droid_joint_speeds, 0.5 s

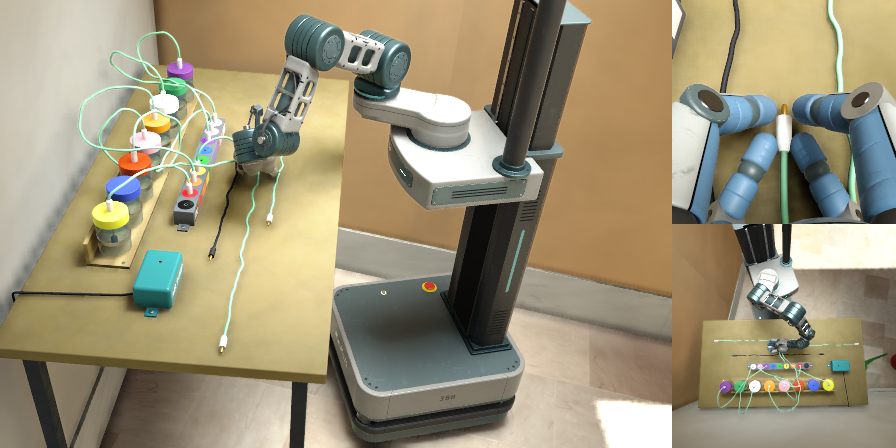R joints 32 -68 57 102 56 53 -120, 477 -122 25, -21 -77 -60, -57 60 -57, 22, tips 0 -21 158, 22 0 158, 0 20 157, -20 0 157. Torso joints 581. Base. Camera 734 1453 1049, -23 -76 -61, -97 24 6

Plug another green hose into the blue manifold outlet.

[0.00, 0.00, -0.02, 0.02, 0.00, 0.00, 0.00, 0.99, 0.000, -0.005, -0.006, -0.003, 0.000, -0.009, 0.000, -0.007, -0.010, 0.005, 0.000, -0.010, 0.000, 0.000, 0.000, 0.000]
